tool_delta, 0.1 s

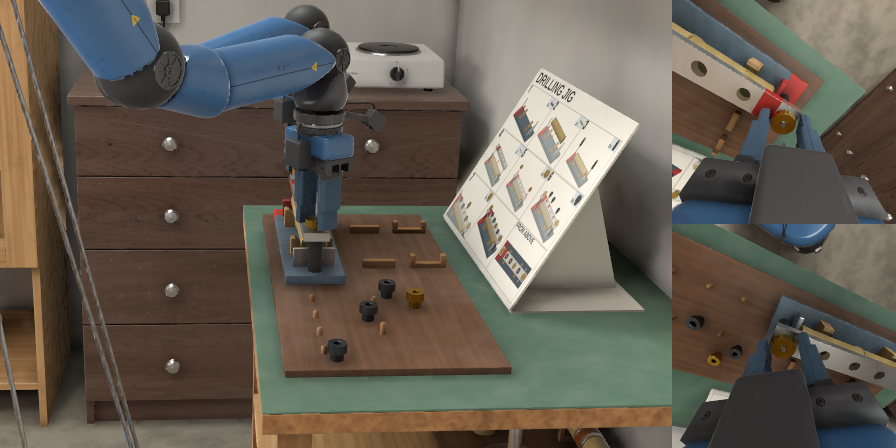R -11 450 1416, 0 100 0, -64 0 77, 37. L -39 451 1684, 0 100 0, -49 0 87, 37. Base. Camera 1295, 1 31 95, 100 -4 0

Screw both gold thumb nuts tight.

R500500499500500500482 L501500500500500501483 B500500500
